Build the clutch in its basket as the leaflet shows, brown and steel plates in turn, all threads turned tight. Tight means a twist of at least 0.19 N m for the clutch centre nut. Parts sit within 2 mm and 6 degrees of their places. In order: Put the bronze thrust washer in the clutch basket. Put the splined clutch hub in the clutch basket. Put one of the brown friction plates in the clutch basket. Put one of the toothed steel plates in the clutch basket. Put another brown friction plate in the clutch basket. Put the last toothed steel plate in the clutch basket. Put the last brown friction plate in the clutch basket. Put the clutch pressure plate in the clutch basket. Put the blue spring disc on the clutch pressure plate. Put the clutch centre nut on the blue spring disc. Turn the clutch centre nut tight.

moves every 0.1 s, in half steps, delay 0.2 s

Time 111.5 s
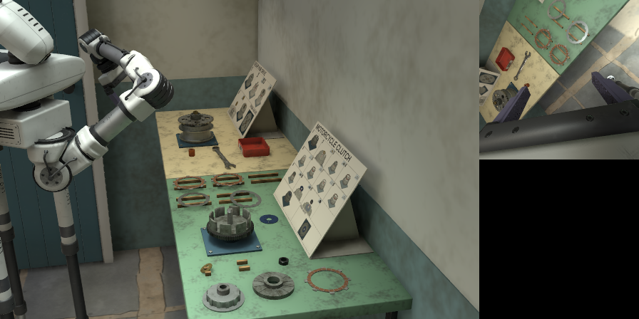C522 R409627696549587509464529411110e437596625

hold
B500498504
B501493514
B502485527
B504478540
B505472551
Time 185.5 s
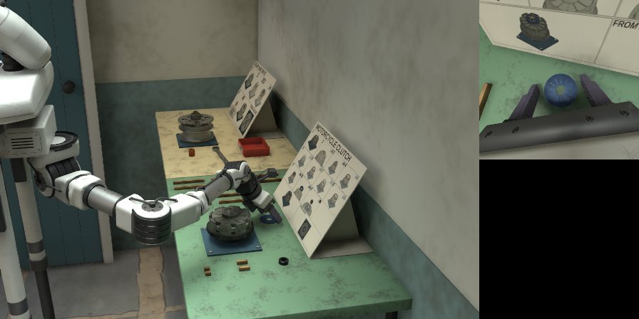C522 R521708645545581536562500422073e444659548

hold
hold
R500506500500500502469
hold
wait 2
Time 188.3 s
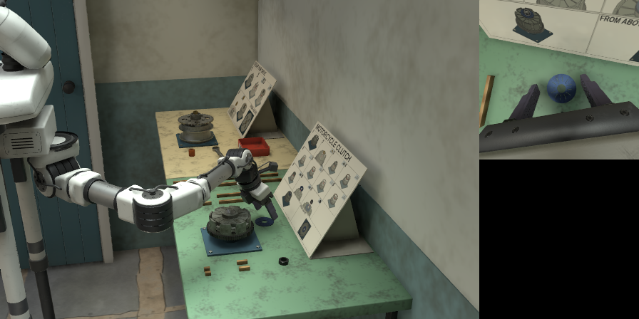C522 R517703640536589527559500420073e445652549

R500516502
R500530502
R500530500
R500522500
R500514500
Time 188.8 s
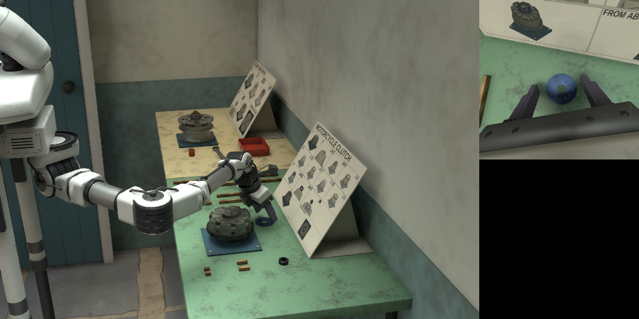C522 R517706640536589527559500420073e446654549

R500508500
hold
hold
R500506500500500502469
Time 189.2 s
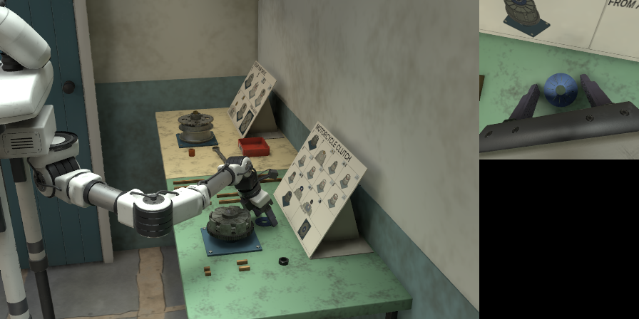C522 R517709640537589527559500420073e445655549

hold
hold
hold
hold
hold
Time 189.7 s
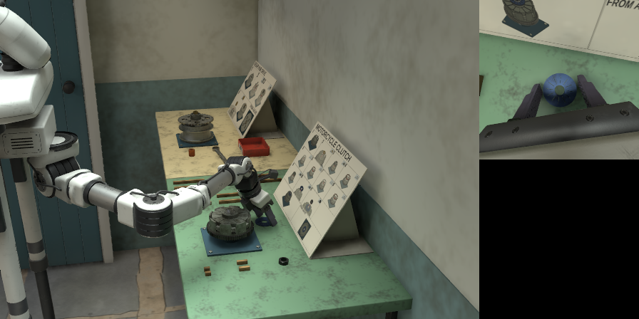C522 R517709640537589527559500420059e445655549

hold
hold
R498488502e504486497
R496466501
R493438491500502500500
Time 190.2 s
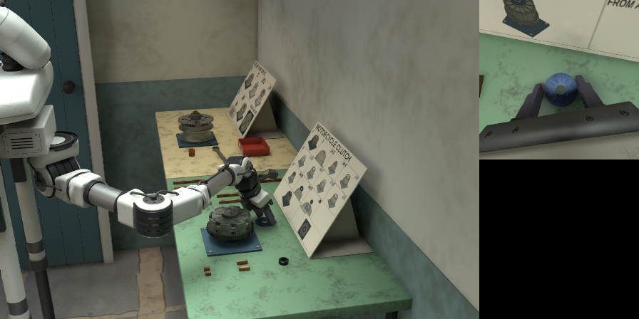C522 R517709640537589527559500420058e445655549

R485422482500506500500
R471420470500506500500
R460426457500506500500e466454460
R450436445500508500500
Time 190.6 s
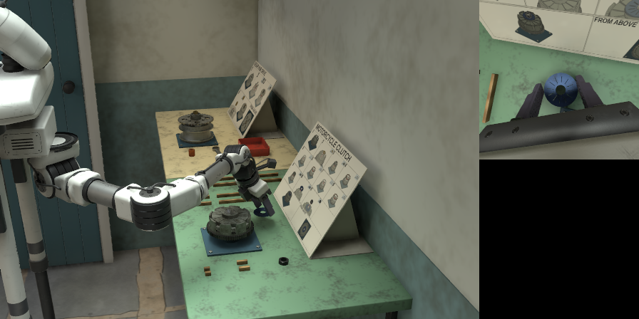C522 R515697638537589526558500418058e444649547

R443446437498508500500
R440456432498508500500
R438464430500508500500
R443478437500506502500e436488450
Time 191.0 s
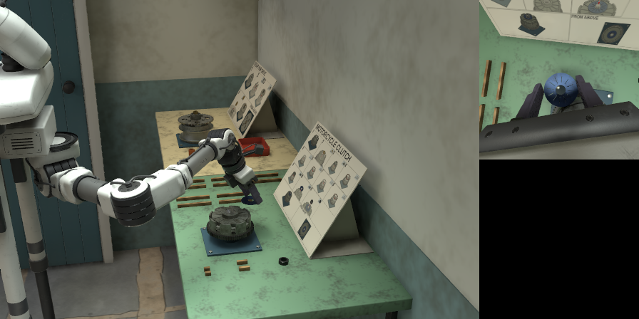C522 R505683627539589524553500415057e435641537

R454494448500504502500
R471512468
R486522484500502500500
R495516495
